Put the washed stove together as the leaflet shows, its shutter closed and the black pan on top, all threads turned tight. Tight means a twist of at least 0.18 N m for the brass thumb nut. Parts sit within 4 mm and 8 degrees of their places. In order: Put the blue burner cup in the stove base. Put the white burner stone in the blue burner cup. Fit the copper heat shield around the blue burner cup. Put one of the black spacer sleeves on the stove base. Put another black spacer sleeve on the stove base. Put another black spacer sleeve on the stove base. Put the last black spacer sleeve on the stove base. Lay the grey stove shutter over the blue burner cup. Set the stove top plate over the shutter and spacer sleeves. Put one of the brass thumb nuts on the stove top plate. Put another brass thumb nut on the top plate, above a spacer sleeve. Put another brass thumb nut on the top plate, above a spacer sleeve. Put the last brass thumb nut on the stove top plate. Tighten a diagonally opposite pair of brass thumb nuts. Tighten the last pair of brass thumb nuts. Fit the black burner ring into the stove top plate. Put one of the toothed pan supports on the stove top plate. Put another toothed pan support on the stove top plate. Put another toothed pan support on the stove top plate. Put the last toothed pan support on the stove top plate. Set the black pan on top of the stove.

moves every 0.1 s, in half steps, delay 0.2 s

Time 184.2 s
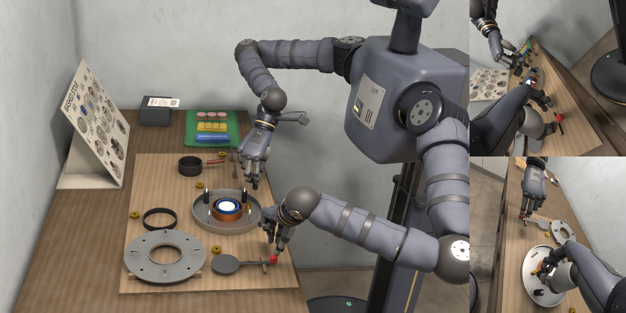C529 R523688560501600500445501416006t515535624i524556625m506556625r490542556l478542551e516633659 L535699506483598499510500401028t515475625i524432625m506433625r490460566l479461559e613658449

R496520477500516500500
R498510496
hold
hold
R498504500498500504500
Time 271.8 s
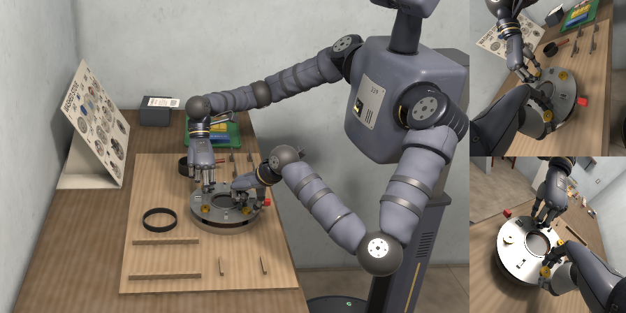C529 R489701573500600500521500402022t516528625i524565626m506566626r490540565l479539559e528664658 L519701547500600501578500437020t515469624i524436625m506433625r490459564l479461558e584673470

Rt501517495i499494498m500493497l501500497 Lt500495498i500499500m500505498r500500497l501499498
Rt501517494i499493498m500493497r500500497l501500497 Lt500497499m500505498l500500498
R500500498t501518494i499493498m499492497r500500497l501501497 Lt500498500i500498501m500504499r500499497l500500498
Rt502519494i499492498m499491497r500500497l501500497 L502502500t500499500m500503499r500499499l500499499
Rr500500497l500500498 Li500499500l500499500
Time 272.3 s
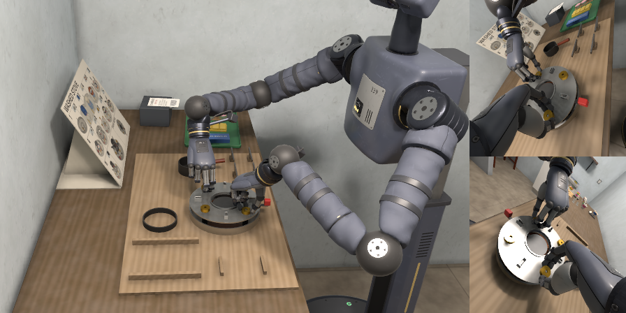C529 R489701573500600500521500402018t515530624i524563625m507564625r490540563l479539557e528664658 L519701547500600500578500437017t516468623i523439624m506434625r490459559l479460554e584673470

R500502500500526500500r500500497l500500498 Lr500500501l500500501
R502502500500568500500 Lr500500501
R502502500500594500500r500501498l500501498e537526534 Lr500500501l501501501
R500502500500600500500 Lt499497499
R498502500500600500500t503516495m500490496r500501498 L500502500t500492498i500503499m500507498
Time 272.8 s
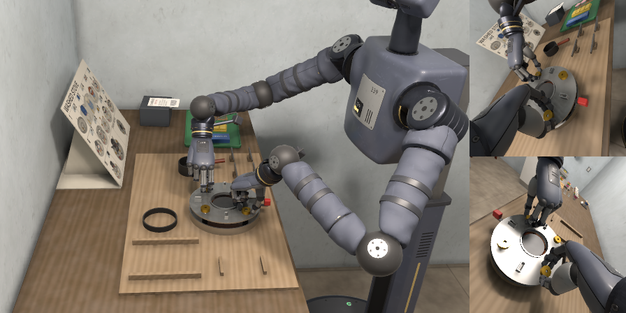C529 R490701573500600501497501400016t515531624i524562625m506564625r490540559l479540553e531665661 L519701547500600500578500437018t516468624i523437625m506433625r490459559l478459554e584673470

R498502500500602500500t504515495i499496499m500489496r500501499l500501499 Lt501486496i499506499m500510497r500499499l500499499
R498500502500578502500 L500502500500526500500t501484495i499507498m500511496r500499498l500499498
R496500504502540502500t506513496i499498499m499489496 L500502500500568500500m500512496r500499498
R496500504502492500500t503507498i500499499m499494498 L500502498500592500500t500485495m500513496r499499498l500499498
R496502502500446500500t501500500i500501500m499500500 L498500498500598500500t499486495m499514495r499499498
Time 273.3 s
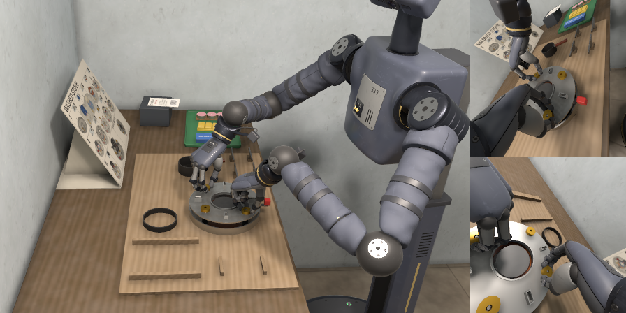C529 R490701572500600499421500439016t512532624i524559624m507567626r490541557l478541551e538674660 L519701547500600500573500431014t516466623i523440624m506433625r490458559l479459553e584672469

R498500502500444500500 L496500498500600500500i500502500
R498500502500472500500m500501500l500499500 L496500498500602500500t496490496m500511496
L496498500502578500500t497490496m500509497
L496496500502538500500t499497499m500502500
L500498500500490500500t498501501i500500501m500498501r500500501
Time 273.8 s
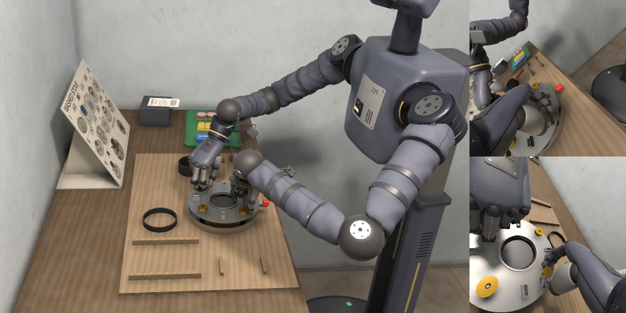C529 R490701573500600500439500421019t513530624i524561624m506567626r490541557l478541551e537671663 L519701546500600499489499401000t518456621i523444623m506442622r490457556l478458551e571663471

Rt499502500 L500500500498446500500t497507503i500497501m500495502r500501502l501502503
Rm501499500 L500500498500444500500t497514504i501494502m500493503r500501505l501502506
L500498498502472500500t498515504i501493501m500493502r500502507l501502507
Rt500502499 Lt498514502
Lt499505501r500502503
